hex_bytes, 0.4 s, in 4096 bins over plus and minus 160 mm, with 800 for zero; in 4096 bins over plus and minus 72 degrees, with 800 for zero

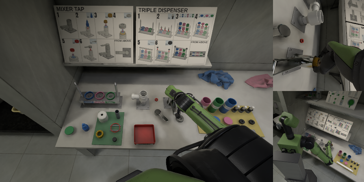R 237 670 486, 47 70 53, -74 -1 67, 18, tips 15 23 124, 15 70 126, 6 44 64, -10 41 57. Base. Head -25 53. Camera 787, 0 80 60, 100 0 0

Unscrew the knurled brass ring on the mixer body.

81A7E97FD612679692D418087578287E68C78328007FE8047FF7FD7FE800800800800800
